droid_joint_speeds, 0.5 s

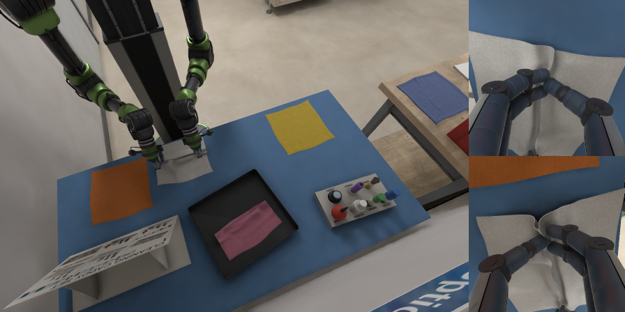R joints -31 -15 116 -24 -73 -140, 383 -85 859, -5 0 -100, -99 14 5, 0, tips 0 -7 143, 12 7 145, -12 7 145. L joints -28 -14 115 -18 -69 -150, 395 87 858, -6 1 -100, 100 0 -6, 0, tips 0 5 142, 12 -5 144, -12 -5 144. Torso joints 688. Base. Camera 922 85 1738, -45 15 -88, 36 93 -3

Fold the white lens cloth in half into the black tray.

[0.00, 0.01, 0.05, 0.00, -0.05, -0.02, 1.00, 0.000, 0.000, 0.000, 0.000, 0.000, 0.000, 0.000, 0.000, 0.000, 0.00, 0.00, 0.05, 0.01, -0.05, -0.02, 1.00, 0.000, -0.004, 0.001, 0.000, 0.006, 0.000, 0.000, 0.005, 0.000, 0.000, 0.000, 0.000, 0.000]
